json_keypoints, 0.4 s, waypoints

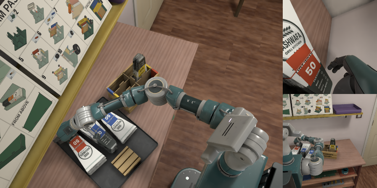R 736 109 82, 48 -14 -87, 29 96 0, 73, tips 15 3 125, 24 91 126, 6 91 126, -10 41 66, -21 39 59. Base. Camera 175 280 1317, 25 -38 -89, -87 -49 -4
{"arm": {"points": [678.7, 126.4, 186.3, 722.5, 64.9, 82.1, 749.1, 154.0, 82.1], "thumb": [14.9, 2.9, 124.7], "index": [23.9, 90.7, 125.8], "middle": [6.0, 91.1, 125.6], "ring": [-9.8, 40.6, 66.3], "little": [-21.1, 39.4, 59.4]}, "base": [0.0, 0.0, 0.000]}

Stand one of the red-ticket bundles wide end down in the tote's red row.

{"arm": {"points": [678.8, 126.3, 182.6, 722.9, 65.8, 78.4, 749.0, 153.0, 78.4], "thumb": [14.9, 4.0, 124.7], "index": [23.9, 90.5, 125.8], "middle": [6.0, 88.1, 125.6], "ring": [-9.9, 40.5, 66.0], "little": [-20.9, 39.4, 59.5]}, "base": [-0.2, 0.0, 0.000]}
